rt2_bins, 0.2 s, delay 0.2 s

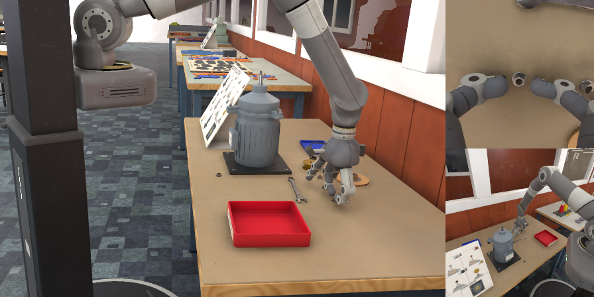R 568 -337 11, 0 0 -100, 43 90 0, 24, tips 0 -25 158, 30 124 157, 0 22 160, -30 117 164. Base. Camera -317 -1035 488, 55 77 -31, 82 -57 4

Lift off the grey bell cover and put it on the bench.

0 128 128 148 128 128 136 215 128 128 128 128 128 128 128 128 128 128 129 127 128 128 128
